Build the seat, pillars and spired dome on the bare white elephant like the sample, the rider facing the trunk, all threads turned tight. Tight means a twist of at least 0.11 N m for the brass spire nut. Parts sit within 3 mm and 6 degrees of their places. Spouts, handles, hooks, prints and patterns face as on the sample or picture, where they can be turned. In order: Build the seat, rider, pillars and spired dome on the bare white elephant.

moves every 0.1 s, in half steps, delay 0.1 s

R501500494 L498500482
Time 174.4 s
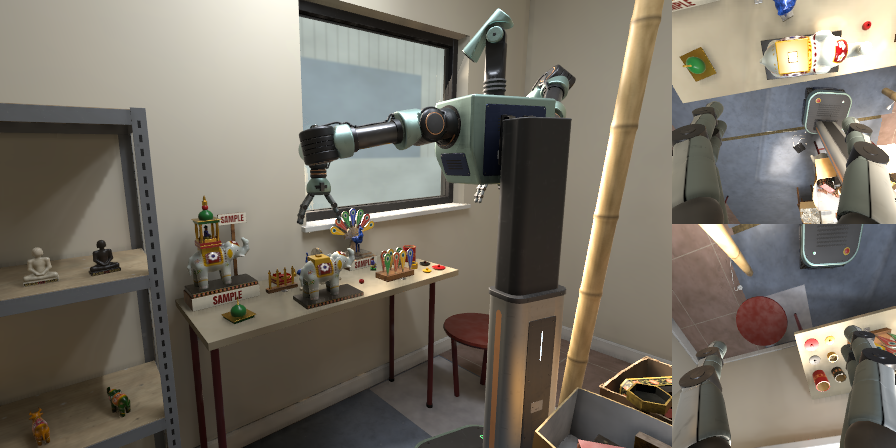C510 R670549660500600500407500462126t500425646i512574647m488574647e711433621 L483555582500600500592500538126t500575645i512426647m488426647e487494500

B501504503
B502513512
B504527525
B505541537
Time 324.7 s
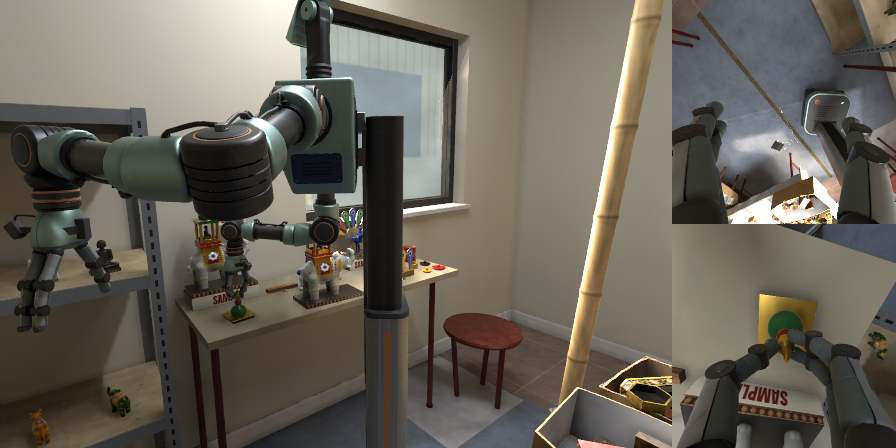C510 R409618561500600500439500421009t500486645i512511645m488513646e489561556 L394555388499600501506499600126t500575645i512426647m488426647e468506360

R504506499499622499500
R504506499500624500500
R503506497500626500500
R501506499500624500500
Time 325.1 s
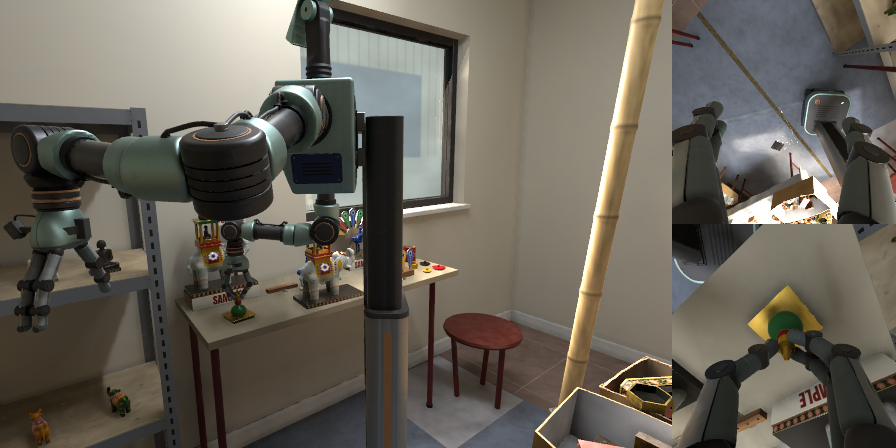C510 R410618561500600500400500505009t500486645i512512645m488513646e489561556 L394555388499600501506499600126t500575645i512426647m488426647e468506360

R501506499500626500500
R501506499500624500500
R501506499500624500500
R500506500500624500500
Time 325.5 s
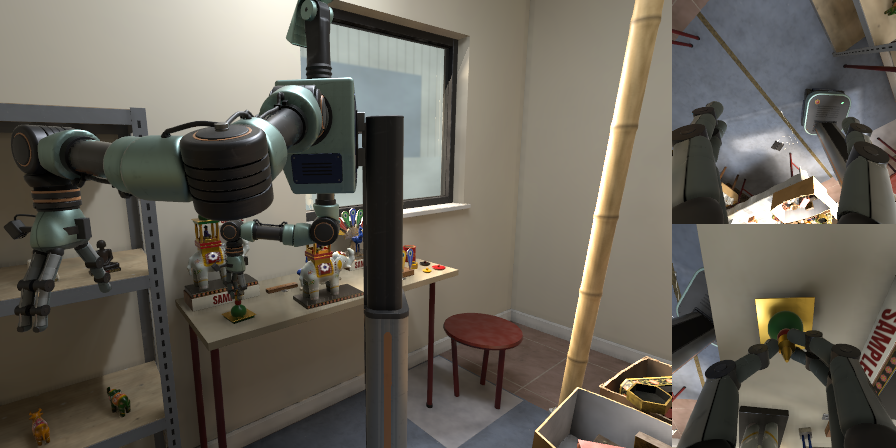C510 R409618560500600500439500580009t500487645i512512646m488513647e489561555 L394555388499600501506499600126t500575645i512426647m488426647e468506360

R500506500499624501500
R501506501499624501500
R501506501500626500500
R500506503499624499500
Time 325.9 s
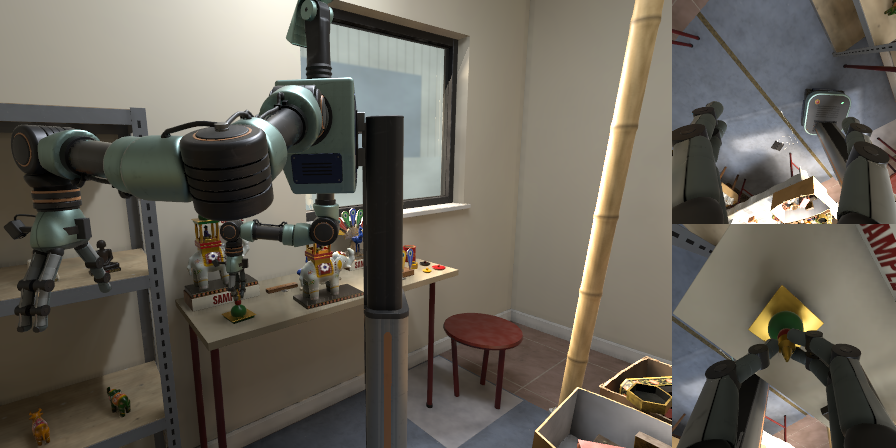C510 R409618560499600500510500600009t500487645i512512646m488513647e489561555 L394555388499600501506499600126t500575645i512426647m488426647e468506360

R500506503499626499500
R501506504500624500500
R501506504500626500500
R503506503500592500500
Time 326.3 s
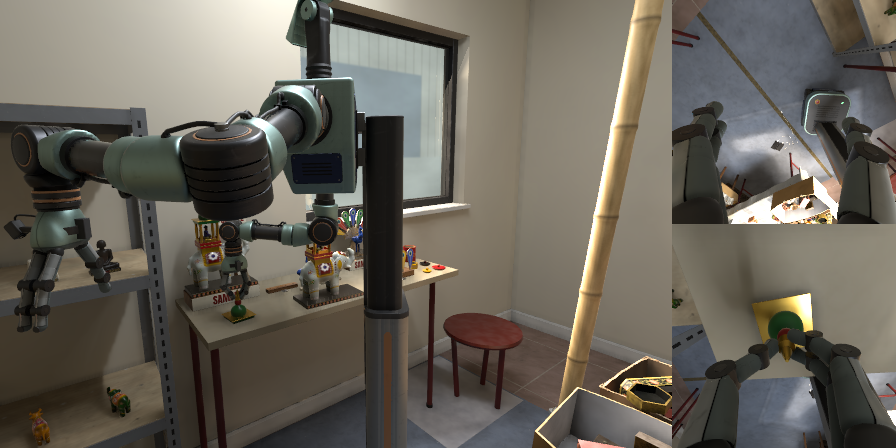C510 R408618561500600500588500547009t500487645i512512646m488513647e488561556 L394555388499600501506499600126t500575645i512426647m488426647e468506360

R503506503500546500500
hold
hold
Rt500513494
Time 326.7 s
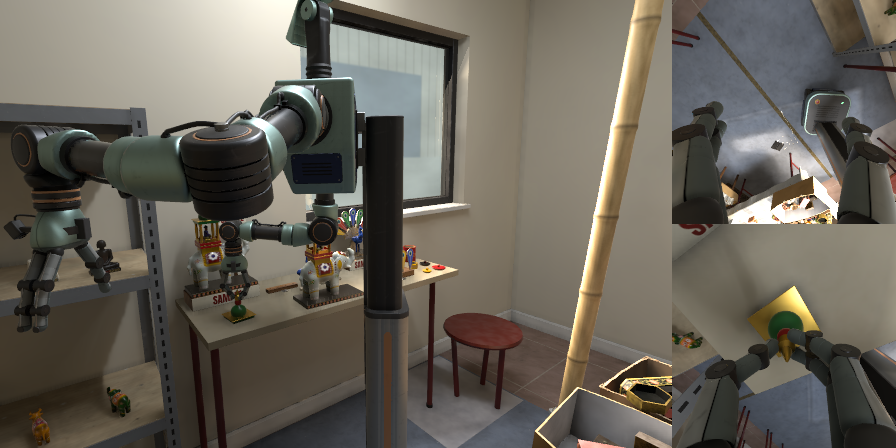C510 R408618561500600500598500518009t500487645i512512646m488513647e488561556 L394555388499600501506499600126t500575645i512426647m488426647e468506360

R503502500t500506498i500496499m500494498
R503500500t500499500i500501500m500501500
R503500500t500499500i500502500m500502500
Rt500498500i500503500m500503500
Rt500497500i500503500m500503500
Rt500494500i500506500m500506500
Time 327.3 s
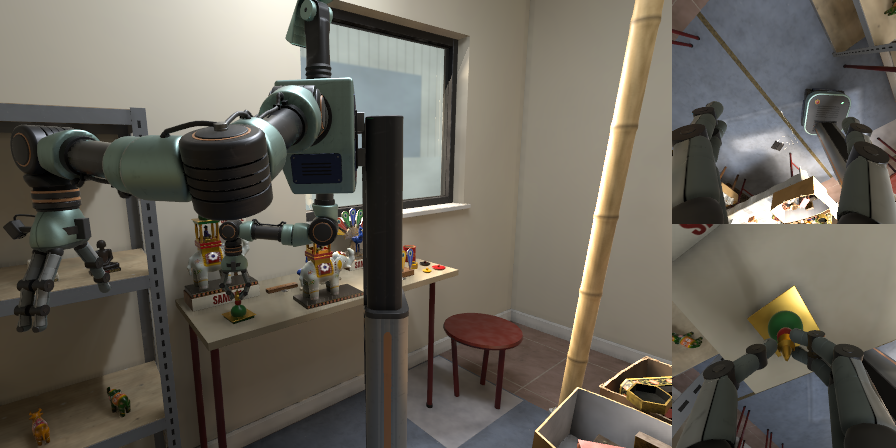C510 R408618561500600500598500518014t500484645i512515646m488516647e488561556 L394555388499600501506499600126t500575645i512426647m488426647e468505360

Ri500506500
Rt500496500
R501502504500492500500
R501502501500452500500
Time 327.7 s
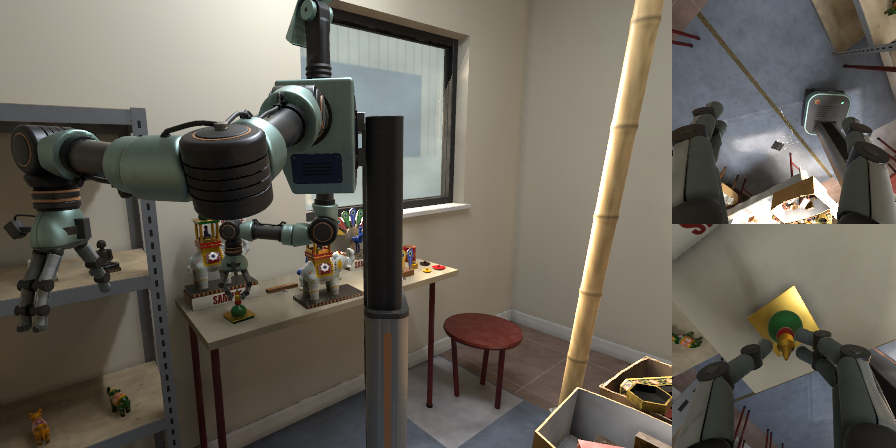C510 R409618561500600500598500519025t500478645i512520646m488521647e488561556 L394555388499600501506499600126t500575645i512426647m488426647e468505360

R503502500500410500500
R503502497499384501500
R503502500499378501500
R504502501500376500500
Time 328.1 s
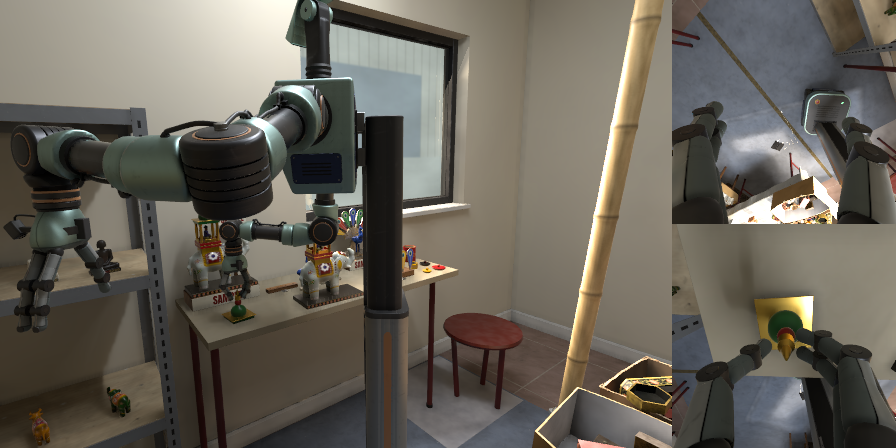C510 R409618560500600500569500572026t500478645i512521646m488521647e488561555 L394555388499600501506499600126t500575645i512426647m488426647e468505360

R504502501500376500500
R506502500500376500500
R506502500500376500500
R504502501500378500500
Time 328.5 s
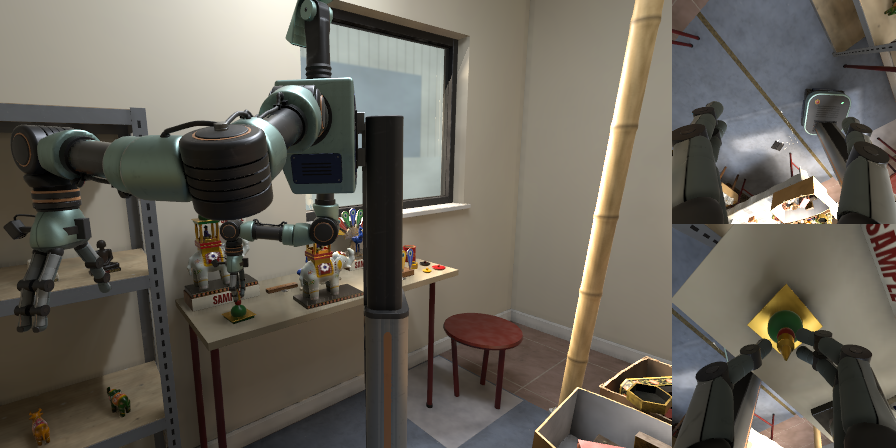C510 R409618560500600500488500599026t500478645i512521646m488521647e489561555 L394555388499600501506499600126t500575645i512426647m488426647e468505360

R504502501500378500500
R504502504500378500500
R504502504500380500500
R504502504500378500500
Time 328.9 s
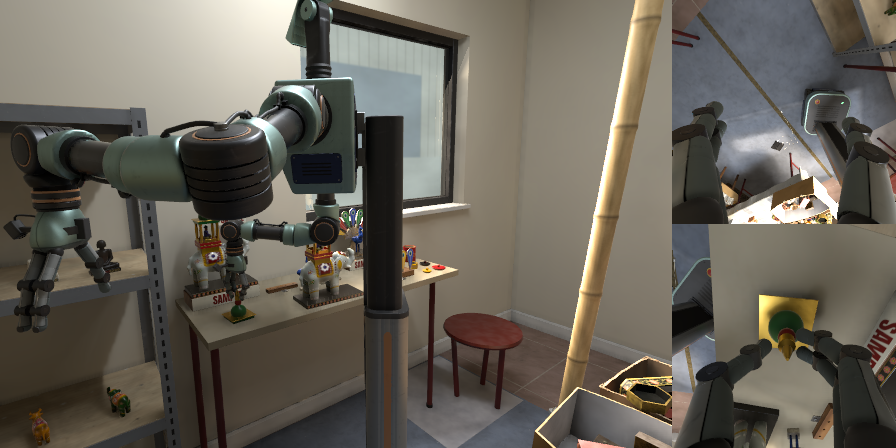C510 R410618560500600500417500556026t500478645i512521646m488521647e489561555 L394555388499600501506499600126t500575645i512426647m488426647e468505360

R503502503500378500500
R501502504500376500500
R501502504500376500500
R501502504499378499500
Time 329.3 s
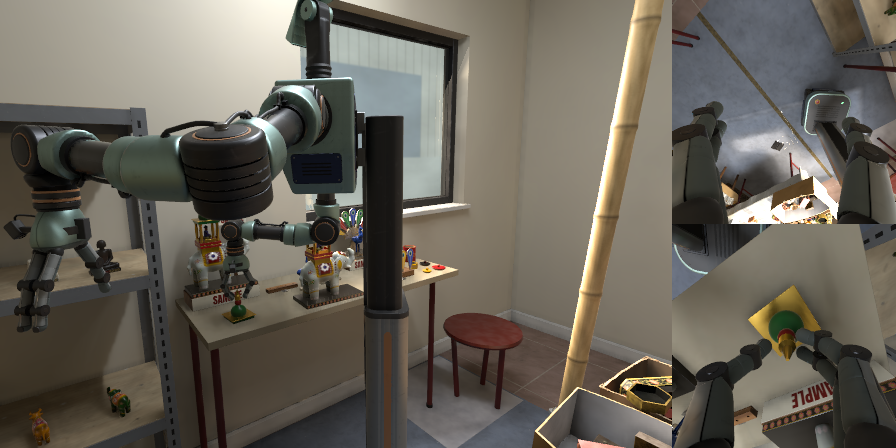C510 R410618561500600500403500474026t500478645i512521646m488521647e489561556 L394555388499600501506499600126t500575645i512426647m488426647e468505360

R501502504499378499500
R499500504500376500500
R500502503500376500500
R499502501500378500500
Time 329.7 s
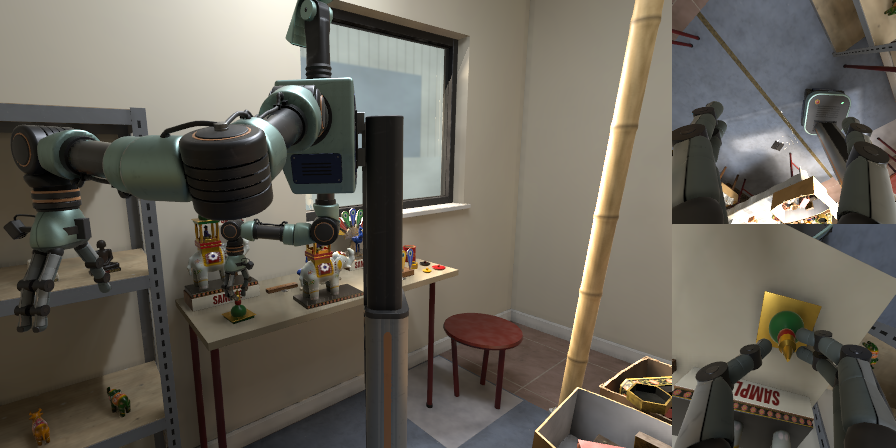C510 R410618561500600500457500410026t500478645i512521646m488521647e489561557 L394555388499600501506499600126t500575645i512426647m488426647e468505360

R499502501500378500500
R499502501500378500500
R500502500500376500500
R500502500500376500500
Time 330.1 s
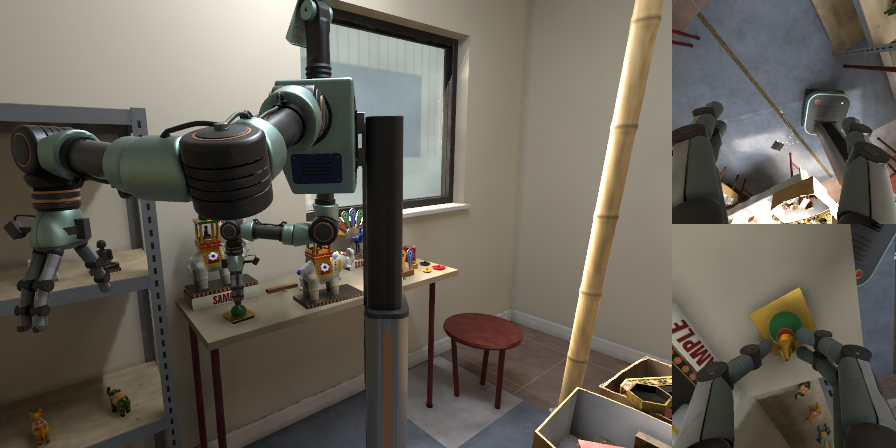C510 R409618561500600501540500408026t500478645i512521646m488521647e488561556 L394555388499600501506499600126t500575645i512426647m488426647e468505360

R500502500500386500500
R500502500500426500500
R501502501500470500500
hold
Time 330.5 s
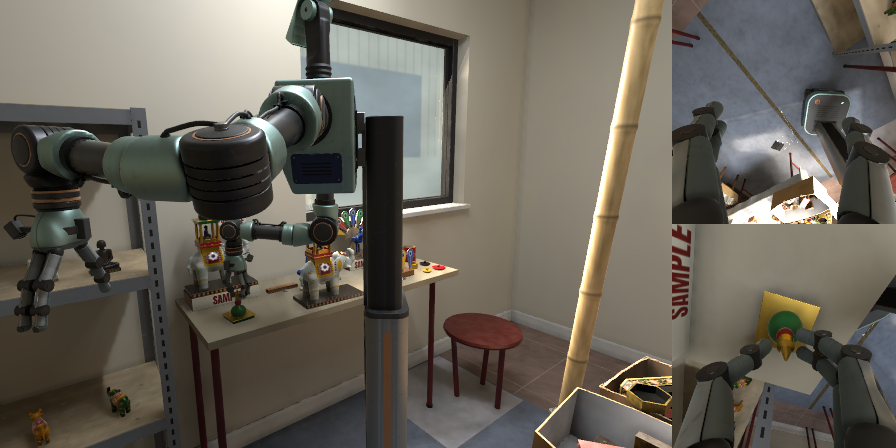C510 R409618561500600501587500451026t500478645i512521646m488521647e488561556 L394555388499600501506499600126t500575645i512426647m488426647e468505360

hold
Rt500504500i500497500m500495499
Rt500505500i500496500m500494499
Rm500495500
Rt500505500i500496500m500496500
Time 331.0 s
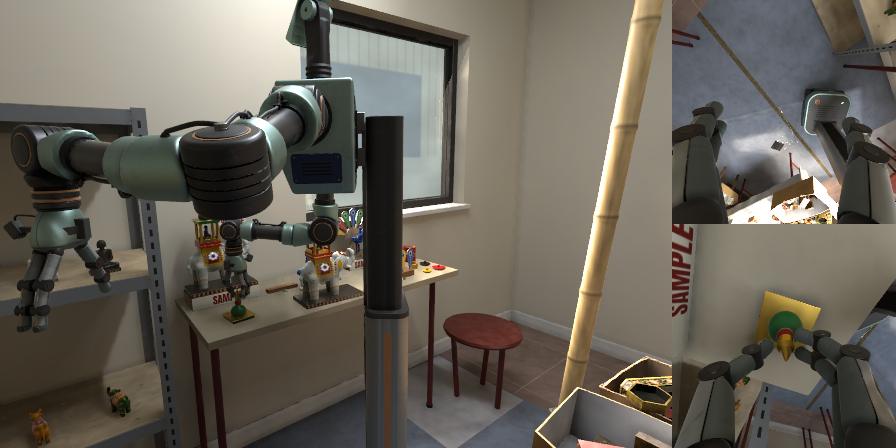C510 R409618561500600501588500452021t500481645i512519646m488518646e488561556 L394555388499600501506499600126t500575645i512426647m488426647e468505360

Rt500505500i500496500m500496500
Rt500505500i500496500m500495500
Rt500499500i500496500m500501500
Rt500499500i500496501m500501500
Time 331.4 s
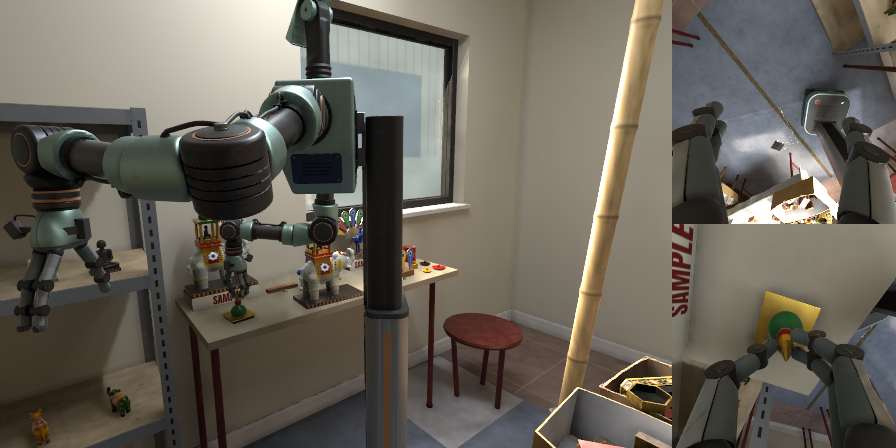C510 R409618561500600501588500452013t500485646i512514646m488515647e488561556 L394555388499600501506499600126t500575645i512426647m488426647e468505360

Rt500502499i500501500m500498499
Rt500509497i500497498m500493498
Rt500511496i500494497m500491497
Rt500508497i500495498m500493498
Rt500509497i500494498m500492497
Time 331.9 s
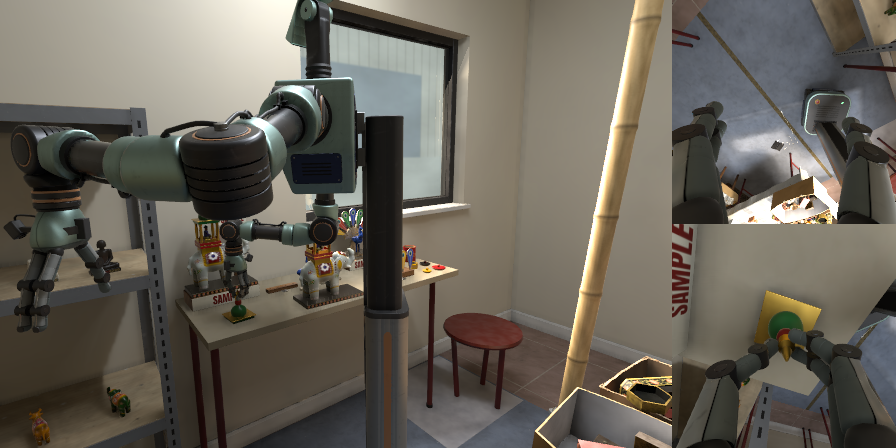C510 R409618561500600501588500452010t500486645i512513646m488514647e488561556 L394555388499600501506499600126t500575645i512426647m488426647e468505360

R501504501t500510496i500494498m500490497
R501508501499508501500t500511495i500493497
R503508503499548501500m500489496
R503506503500592500500t500512495i500492497m500488496
R504506501499618499500t500514494i500491497m500486495
R504506501500624500500t500515493m500486494
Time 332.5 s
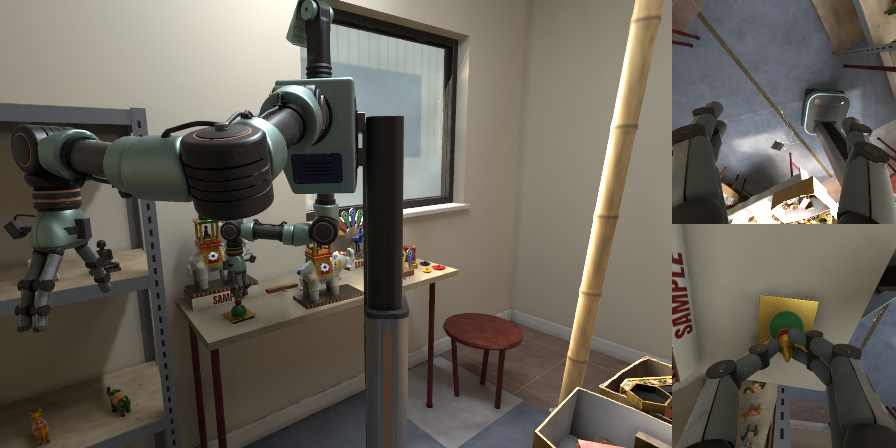C510 R409618561500600500569500428009t500487645i512512645m488514647e488561556 L394555388499600501506499600126t500575645i512426647m488426647e468506360

R504506501500626500500
R504506501500624500500
R504506501500624500500
R503506500500624500500
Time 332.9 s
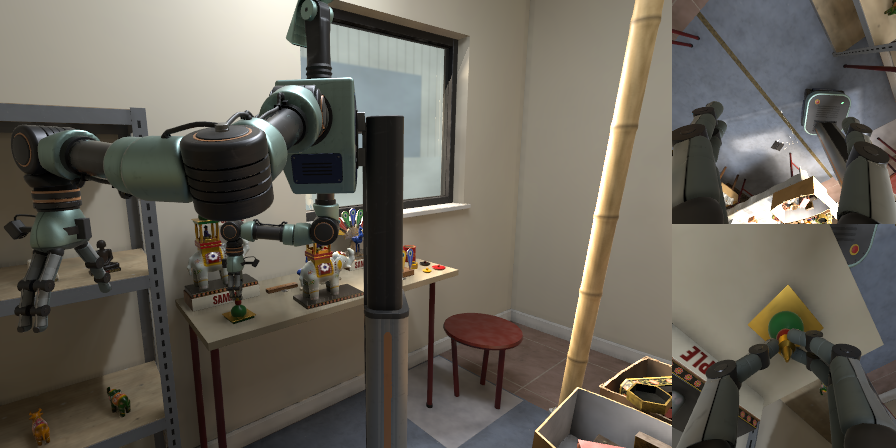C510 R409619561500600500491500400009t500487645i512512646m488514646e489561557 L394555388499600501506499600126t500575645i512426647m488426647e468506360

R503506500500624500500
R503506500500624500500
R503506500500626500500
R503506500500624500500
